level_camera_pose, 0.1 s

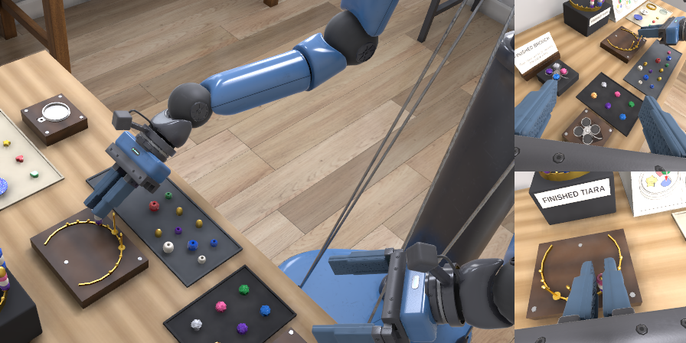R -162 792 654, -61 55 -58, -69 0 72, 12. L 174 638 410, -82 53 23, 27 0 96, 94. Base. Camera 861, 9 72 69, 99 -12 0
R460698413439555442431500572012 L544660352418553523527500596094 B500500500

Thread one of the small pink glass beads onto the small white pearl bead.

R460698414439555442431500572027 L544660353
